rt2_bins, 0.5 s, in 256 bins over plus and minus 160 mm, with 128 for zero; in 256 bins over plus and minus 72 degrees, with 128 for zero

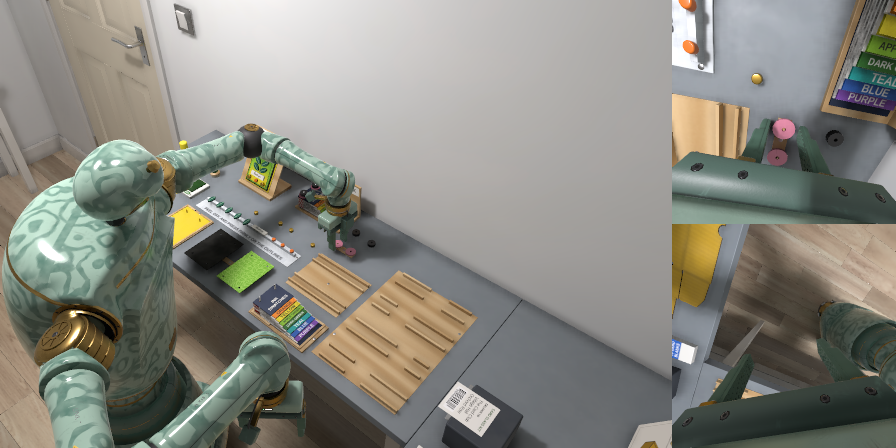R 454 -304 159, 0 -1 -100, -100 -1 0, 88. L 552 330 21, 0 1 -100, 65 76 1, 38. Base. Camera 580 -791 1096, -2 74 -67, 100 3 0

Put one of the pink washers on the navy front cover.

0 128 128 128 128 128 128 52 128 128 127 128 128 128 203 128 128 128
